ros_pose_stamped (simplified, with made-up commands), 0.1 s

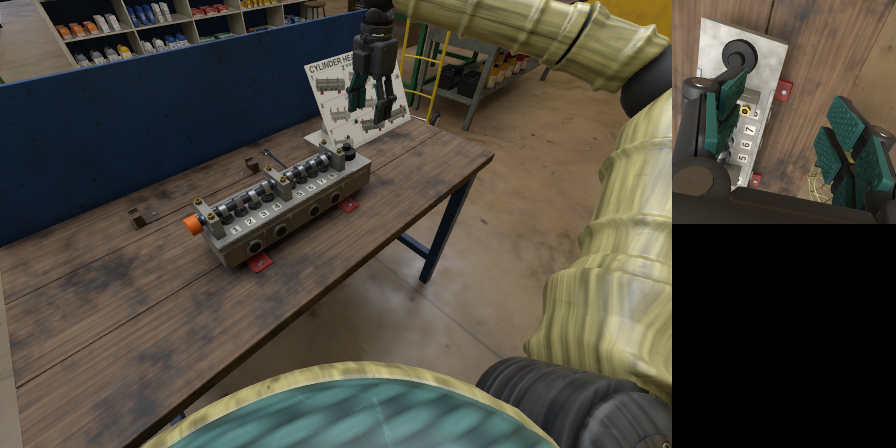R 705 -357 265, 1 0 -100, -94 -35 -1, 70. Base. Camera 124 -31 570, 63 -26 -73, -38 -92 0
pose: {position: {x: 0.7051, y: -0.3570, z: 0.2651}, orientation: {x: -0.820, y: 0.572, z: -0.003, w: 0.003}}
gripper: {position: 0.0699}
base: {forward: 0.0000, left: 0.0000, turn_left: 0.000}

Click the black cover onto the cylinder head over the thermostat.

finished: true
